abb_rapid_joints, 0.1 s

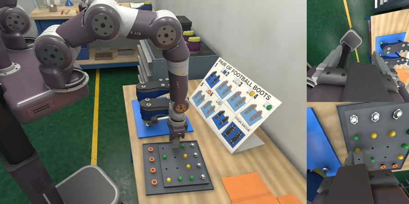R joints 41 61 26 85 1 8 -6, 343 -434 58, 0 0 -100, -58 -82 0, 29. L joints -9 11 4 123 0 42 44, 371 137 391, 0 0 -100, 57 -82 0, 94. Torso joints 891. Base. Camera -140 -749 724, 58 53 -62, 69 -72 3
T_ROB_R: MoveAbsJ [40.9,60.6,26.5,84.6,0.8,8.3,-6.2], vmax, fine, tool0;
T_ROB_R: g_MoveTo 29.3;
T_ROB_L: MoveAbsJ [-9.2,11.2,4.2,122.8,0.1,41.7,44.0], vmax, fine, tool0;
T_ROB_L: g_MoveTo 94.0;
Set_torso [890.5];
Set_base [0.0,0.0,0.0];

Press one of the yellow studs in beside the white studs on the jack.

T_ROB_R: MoveAbsJ [40.9,60.9,26.6,84.3,0.3,7.9,-5.8], vmax, fine, tool0;
T_ROB_L: MoveAbsJ [-9.2,11.2,4.2,122.9,0.1,41.7,44.0], vmax, fine, tool0;
Set_base [0.1,0.0,0.0];
